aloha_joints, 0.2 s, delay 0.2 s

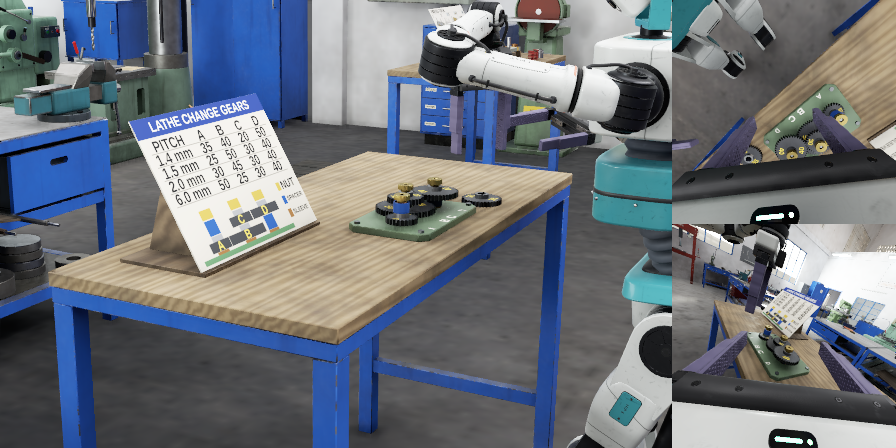R joints -13 6 35 137 96 -84 117, 366 -179 1036, 56 82 -7, 81 -54 22, 128. L joints 102 20 -82 103 -77 99 -128, 390 38 1040, 1 0 -100, 53 85 1, 100. Torso joints 360. Base. Camera -395 2007 1441, 48 -84 -26, -87 -50 0
[1.775, 0.355, -1.431, 1.803, -1.344, 1.726, -2.227, 0.78, -0.224, 0.112, 0.619, 2.387, 1.682, -1.469, 2.040, 1.00, 0.360, 0.000, 0.000, 0.000]

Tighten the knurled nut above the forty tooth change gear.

[1.785, 0.360, -1.442, 1.807, -1.325, 1.722, -2.228, 0.78, -0.226, 0.111, 0.619, 2.387, 1.681, -1.469, 2.039, 1.00, 0.360, 0.000, 0.000, 0.000]
